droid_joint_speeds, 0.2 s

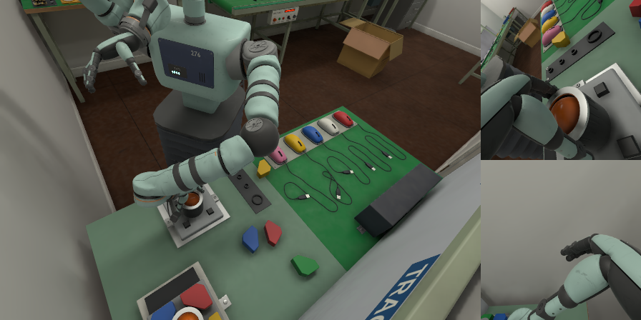R joints 140 45 -90 131 109 -111 -134, 380 2 460, 68 51 -53, 60 -80 0, 81, tips 13 -10 103, 18 89 104, 3 90 105. L joints 84 36 -96 80 154 -117 -105, 401 145 87, 0 0 -100, 94 -34 0, 81, tips 13 11 103, 18 -90 104, 4 -90 105. Torso joints 359. Base. Camera 699 348 742, -62 -12 -78, -31 95 9

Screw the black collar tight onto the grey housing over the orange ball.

[0.00, 0.00, 0.00, 0.00, 0.00, 0.00, 0.00, 0.00, 0.000, 0.000, 0.000, 0.000, 0.000, 0.000, 0.000, 0.000, 0.000, -0.18, 0.40, 0.13, 0.00, 0.17, 0.88, 0.85, 0.00, 0.000, 0.000, 0.000, 0.000, 0.000, 0.000, 0.000, 0.000, 0.000, 0.000, 0.000, 0.000, 0.00]
